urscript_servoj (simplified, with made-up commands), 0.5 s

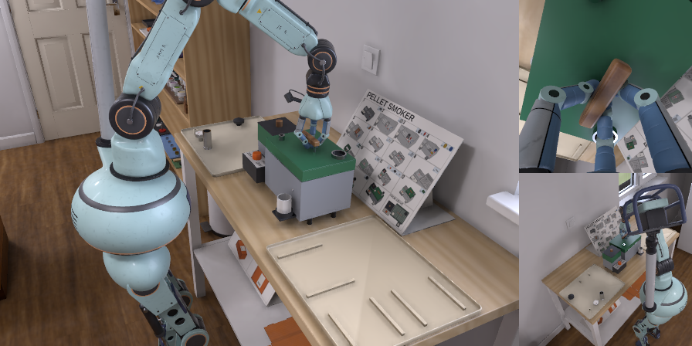R joints 24 21 102 5 56 -26, 437 -184 204, -2 6 -100, 100 -2 -2, 1, tips 0 -14 146, 7 1 146, -4 1 146. Torso joints 321. Base. Camera -185 -1200 786, 36 79 -50, 91 -41 -1
servoj([0.4269, 0.3717, 1.7816, 0.0897, 0.9691, -0.4537])
rq_move(254)
set_thumb([0.000, -0.014, 0.146])
set_index([0.007, 0.001, 0.146])
set_middle([-0.004, 0.001, 0.146])
set_torso([0.321])
set_base([0.000, 0.000, 0.0000])

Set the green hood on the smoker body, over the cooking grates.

servoj([0.4218, 0.3646, 1.8068, 0.0876, 0.9333, -0.4493])
rq_move(241)
set_thumb([0.000, -0.025, 0.145])
set_index([0.017, 0.010, 0.146])
set_middle([-0.017, 0.009, 0.145])
